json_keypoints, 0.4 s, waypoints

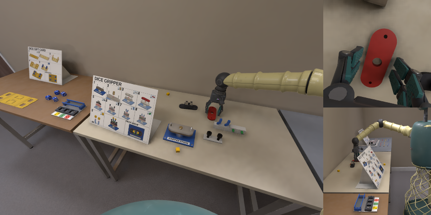R 807 -283 28, 0 0 -100, 27 96 0, 67. Base. Camera 135 7 606, 76 7 -65, 9 -100 0
{"arm": {"points": [807.1, -283.2, 148.1, 794.9, -325.2, 28.1, 818.4, -241.0, 28.1]}, "base": [0.0, 0.0, 0.000]}

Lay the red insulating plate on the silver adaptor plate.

{"arm": {"points": [806.9, -283.3, 140.1, 794.7, -325.2, 20.0, 818.4, -240.9, 20.1]}, "base": [-0.1, 0.0, 0.000]}
